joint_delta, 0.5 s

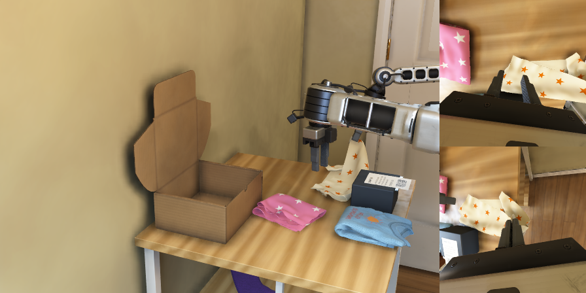R joints 87 57 -93 93 -79 64 2, 508 -234 105, 17 37 -91, 51 -82 -24, 2. L joints 92 6 -102 67 99 -81 61, 494 -5 83, -5 -1 -100, 1 -100 1, 37. Torso joints 359. Base. Camera -257 1237 652, 64 -69 -34, -74 -68 0

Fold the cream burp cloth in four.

R500499500499500500500498 L430413509333506498388500 B500500500
